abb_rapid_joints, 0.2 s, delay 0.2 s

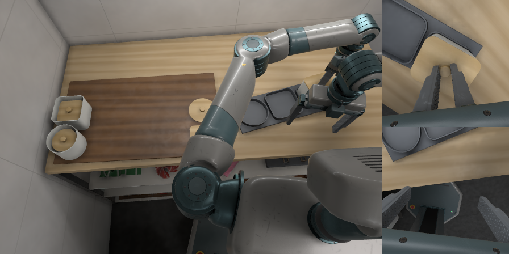R joints 99 23 -75 133 -71 98 -68, 382 -62 224, 0 0 -100, 0 -100 0, 128. L joints 89 -5 -84 65 86 -95 137, 642 -141 116, 0 0 -100, 91 -41 0, 20. Torso joints 692. Base. Camera -28 209 922, 42 13 -90, 22 -97 -4
T_ROB_R: MoveAbsJ [99.2,23.4,-75.4,132.6,-71.4,97.6,-68.5], vmax, fine, tool0;
T_ROB_R: g_MoveTo 128.0;
T_ROB_L: MoveAbsJ [88.7,-5.5,-84.2,65.4,86.1,-94.6,136.7], vmax, fine, tool0;
T_ROB_L: g_MoveTo 20.4;
Set_torso [692.3];
Set_base [0.0,0.0,0.0];

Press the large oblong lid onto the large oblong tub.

T_ROB_R: MoveAbsJ [99.3,23.4,-75.3,132.5,-71.2,97.6,-68.5], vmax, fine, tool0;
T_ROB_L: MoveAbsJ [88.8,-5.6,-84.4,65.2,86.3,-94.4,136.6], vmax, fine, tool0;
T_ROB_L: g_MoveTo 30.4;
